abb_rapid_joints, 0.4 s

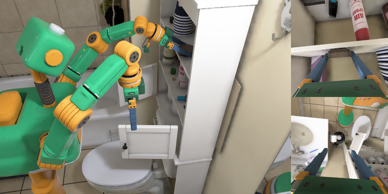R joints 155 11 -128 53 -29 115 -146, 328 -115 1279, 0 0 -100, 0 100 0, 80. L joints 134 28 -114 53 -81 58 -156, 596 213 1308, 85 -1 -53, 2 100 1, 72. Torso joints 854. Camera 300 -648 1819, 10 75 -66, 99 -15 -1
T_ROB_R: MoveAbsJ [155.0,10.7,-127.9,53.2,-29.1,115.3,-145.6], vmax, fine, tool0;
T_ROB_R: g_MoveTo 80.0;
T_ROB_L: MoveAbsJ [133.7,28.0,-114.1,52.7,-80.6,57.6,-156.2], vmax, fine, tool0;
T_ROB_L: g_MoveTo 72.2;
Set_torso [853.7];

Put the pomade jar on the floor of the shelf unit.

T_ROB_R: MoveAbsJ [155.2,10.8,-127.9,53.5,-29.0,115.2,-145.4], vmax, fine, tool0;
T_ROB_L: MoveAbsJ [138.4,30.9,-114.1,58.8,-81.1,60.7,-153.6], vmax, fine, tool0;
T_ROB_L: g_MoveTo 62.4;
